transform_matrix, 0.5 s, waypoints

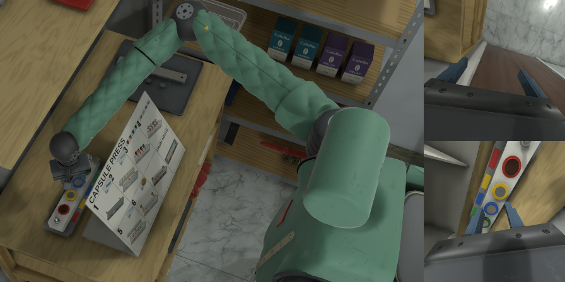R 782 -144 88, 0 -1 -100, 83 56 0, 45. L 887 233 209, 0 0 -100, 0 100 0, 110. Base. Camera 287 568 1635, 7 -54 -84, -96 -27 10
right matrix: -0.564 0.826 0.003 0.782 0.826 0.564 -0.006 -0.144 -0.007 -0.001 -1.000 0.088; gripper: 0.045
left matrix: -1.000 0.000 -0.001 0.887 0.000 1.000 0.001 0.233 0.001 0.001 -1.000 0.209; gripper: 0.110
base: 0.000 0.000 0.000

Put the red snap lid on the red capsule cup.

right matrix: -0.552 0.834 -0.002 0.778 0.834 0.552 0.000 -0.331 0.001 -0.002 -1.000 0.089; gripper: 0.046
left matrix: -1.000 0.000 -0.002 0.887 0.000 1.000 0.000 0.231 0.002 0.000 -1.000 0.209
